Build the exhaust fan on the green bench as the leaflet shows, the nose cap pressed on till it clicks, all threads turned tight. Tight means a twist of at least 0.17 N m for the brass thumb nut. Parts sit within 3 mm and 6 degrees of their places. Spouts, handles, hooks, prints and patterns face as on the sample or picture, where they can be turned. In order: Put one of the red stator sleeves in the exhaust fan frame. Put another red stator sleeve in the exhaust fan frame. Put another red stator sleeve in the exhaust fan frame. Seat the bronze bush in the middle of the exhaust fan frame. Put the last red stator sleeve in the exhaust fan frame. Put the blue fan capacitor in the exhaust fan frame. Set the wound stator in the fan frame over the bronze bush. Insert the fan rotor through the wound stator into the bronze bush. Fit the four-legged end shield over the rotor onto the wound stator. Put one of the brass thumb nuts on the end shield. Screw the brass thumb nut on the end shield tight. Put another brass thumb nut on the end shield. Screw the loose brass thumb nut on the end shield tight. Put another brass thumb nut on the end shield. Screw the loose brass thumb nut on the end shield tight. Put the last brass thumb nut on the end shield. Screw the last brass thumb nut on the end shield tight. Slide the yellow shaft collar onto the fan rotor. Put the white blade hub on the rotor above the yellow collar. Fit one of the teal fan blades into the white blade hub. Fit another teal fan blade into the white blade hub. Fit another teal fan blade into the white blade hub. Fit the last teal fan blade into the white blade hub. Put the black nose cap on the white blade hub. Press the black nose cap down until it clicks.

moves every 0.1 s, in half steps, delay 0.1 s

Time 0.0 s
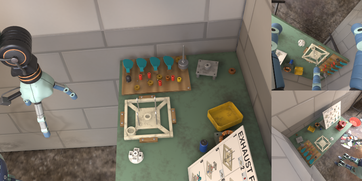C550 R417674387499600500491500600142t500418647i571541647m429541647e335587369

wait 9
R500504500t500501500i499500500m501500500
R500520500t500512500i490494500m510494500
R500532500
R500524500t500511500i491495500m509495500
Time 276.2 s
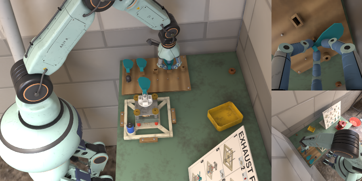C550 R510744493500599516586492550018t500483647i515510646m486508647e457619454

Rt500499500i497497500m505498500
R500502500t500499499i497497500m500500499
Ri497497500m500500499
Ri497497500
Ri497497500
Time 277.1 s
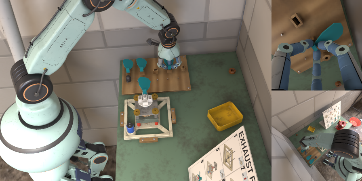C550 R510744493500599516586492550012t500483646i507506646m487508646e457619454

Rt500518490i482487485m522487485
Rt500518490i484489487m522486484
Rt500515492i488492492m517488488
Rt500511494i492495495m513489491
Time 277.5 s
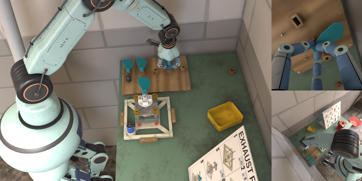C550 R510744493500599515586492550006t500485645i504503643m490507645e457619454

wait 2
R500478500i493495495m513488491
R497454497500498500500
R492432486499488498500
R487418473500476500500t500513494i492496495m514487490
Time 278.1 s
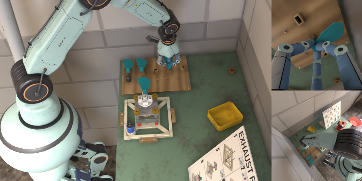C550 R509736492500599515584492554006t500485645i504503643m490507645e453614452

R480414459500466500500t500515492i489495493m516486488
R473416448500458500500t500517491i487493492m518485486
R471418443500450500500t500518490i487493491m519484485
R471418443500444500500
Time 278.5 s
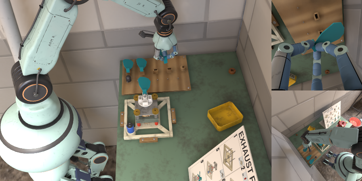C550 R504717481496599515564490577005t500485645i503503643m490507645e442603443

R471420443500440500500
R470424439499438503500
R467444431499440503500
R461462423500438500500m518483485
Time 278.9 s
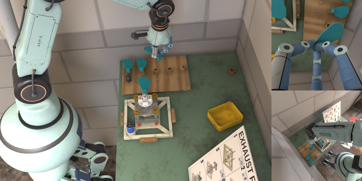C550 R497701467490599513524490597005t500485645i503503643m490507645e432596436

R457482416498438501500
R454498410499440503500
R454508409499444503500i488494492m518482484
R456512408498448501500
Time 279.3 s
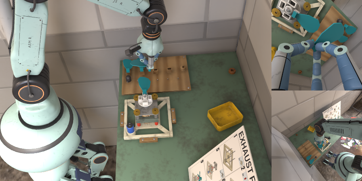C550 R487699448485598508480489597005t500485645i503503643m490507645e423592430

R457518412498452501500
R461526421498460501500
R473536448498474501500
R489538476498486501500
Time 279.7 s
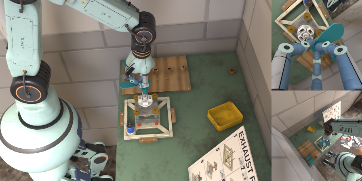C550 R479705432483598504453489587005t500485645i503503643m490506645e420591428

R497526493t500516492i492497496m515483487
Rt500513493i496499498m512485489
hold
Ri496499498
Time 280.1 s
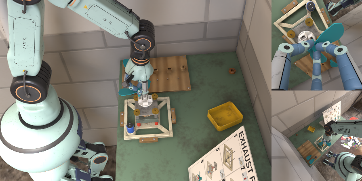C550 R478708431483598502451489586006t500485645i504504643m489506645e422591428

Rt500514493
R500502500
R500506500
R503508501498500501500
R503508501
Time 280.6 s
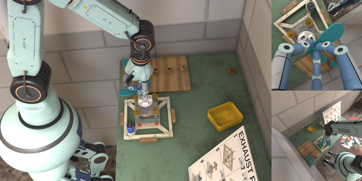C550 R478709431483598502451489586006t500485645i504504643m489506645e422592428

R500508500497502499500
R500508500i497499499m513484489
R500508500
R500510500
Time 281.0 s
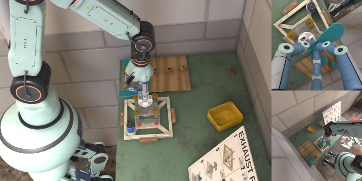C550 R479711431483599501451491587006t500485645i504504644m489506645e423592428

R500512500
R500510500
R500506500
R500500500t500517491i493497496m516481486
